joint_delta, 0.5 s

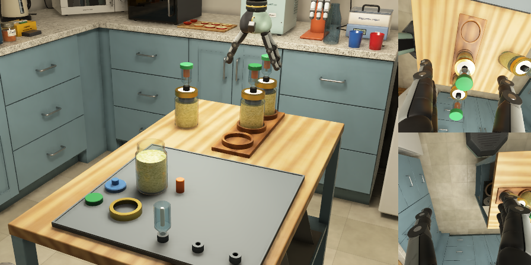R joints -36 135 38 112 -69 29 55, 491 -323 332, 0 0 -100, 0 100 0, 126, tips 0 -75 145, 23 74 147, 0 74 147, -23 74 147. L joints 111 14 -121 78 -70 26 -23, 612 107 245, -1 0 -100, 100 8 -1, 126, tips 0 76 145, 23 -72 149, 0 -74 147, -23 -71 150. Torso joints 840. Base. Camera 237 1443 615, 35 -85 -40, -92 -38 1

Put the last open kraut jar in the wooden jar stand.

R499499498498500500496500 L499496500496500501500500t500500500i500495497m500500500r500495497 B491633428
